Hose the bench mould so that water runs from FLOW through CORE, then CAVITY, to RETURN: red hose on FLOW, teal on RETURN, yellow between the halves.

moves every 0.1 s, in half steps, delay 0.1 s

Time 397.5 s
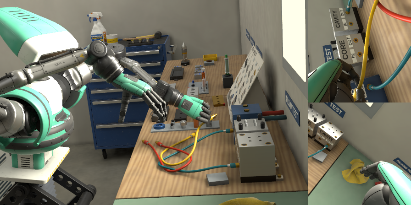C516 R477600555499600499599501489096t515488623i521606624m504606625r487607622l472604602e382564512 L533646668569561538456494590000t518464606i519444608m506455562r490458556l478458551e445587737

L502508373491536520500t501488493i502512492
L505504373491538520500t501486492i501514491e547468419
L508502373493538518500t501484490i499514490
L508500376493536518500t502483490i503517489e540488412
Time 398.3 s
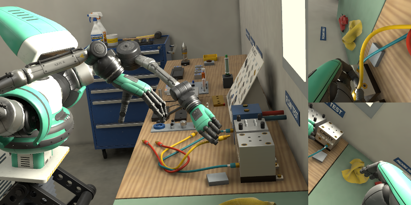C516 R477600555499600499599501489096t515488623i521606624m504606625r487607622l472604602e382563512 L535647619562578501502497600000t517463606i519445608m506455562r490457556l478458551e463584706

L499500479497508503500
Lt502485492i503514491
Lt501489495i502510494m500500499r500499499
Lt501491496i502509495
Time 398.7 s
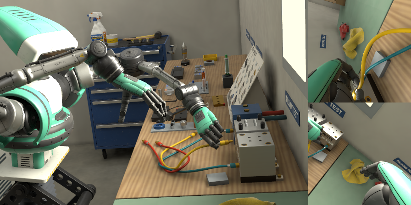C516 R477600555499600499599500489096t515488623i521606624m504606625r487607622l472604602e382563512 L535648610558581494511499599000t517464606i519445608m506455562r490457556l478458551e465589702

Lt501490495i502510494r500499500
Lt501491495i501509494m500500501
hold
L500500500
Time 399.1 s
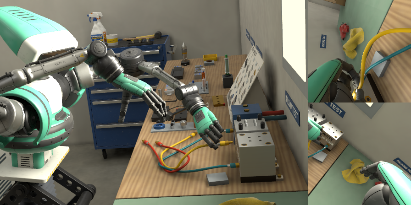C516 R477600555499600499599501489096t515488623i521606624m504606625r487607622l472604602e382563512 L535648610558581494511500599000t518464607i520445609m506455562r490457555l478458551e465589703

L500518500500504503500
L501540501501508507500
L503552503501510510500t501489495i502510494
L504548501501510510500t501490495
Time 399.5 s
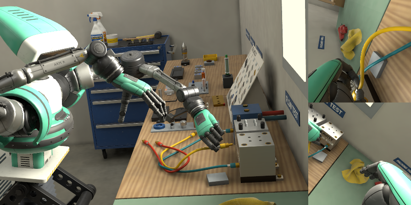C516 R477600555499600499599500489096t515488623i521606624m504606625r487607622l472604602e382563512 L535652610556583493513499599000t517464607i519445608m506455563r490457556l478458551e465593702

L507536499501508507500
L511520497500504503500
L510508499
L503502500
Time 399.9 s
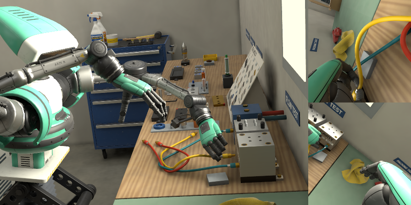C516 R477600555499600499599501489096t515488623i521606624m504606625r487607622l472604602e382563512 L537659610551585491519500598000t517464607i519445609m506455563r490457556l478458551e466601699

hold
hold
hold
hold
L499500499
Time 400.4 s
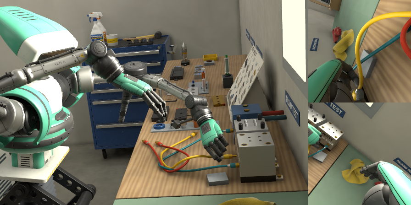C516 R477600555499600499599501489096t515488623i521606624m504606625r487607622l472604602e382563512 L538660610551585490519500598000t517464607i519445609m506455563r490457556l478458551e466601699

L497502497
Le501496496
L499502499
hold
hold
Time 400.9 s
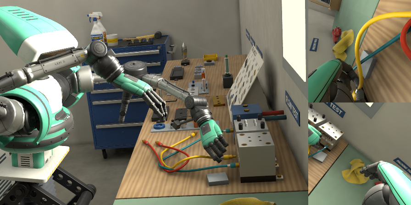C516 R477600555499600499599500489096t515488623i521606624m504606625r487607622l472604602e381563512 L537660610551585490519500598000t517464607i519445609m506455563r490457556l478458551e466601698

hold
L501500499
L504500499
L506502497
L509502497
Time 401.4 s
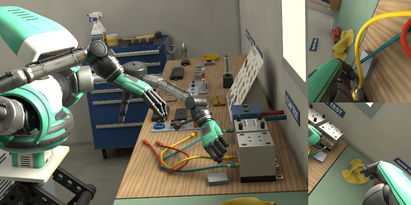C516 R477600555499600499599501489096t515488623i521606624m504606625r487607622l472604602e382563512 L538661609551585490519500598000t517464607i519445609m506455563r490457556l478458551e466601698

L507502496
L507500496
L507498499
L508496503
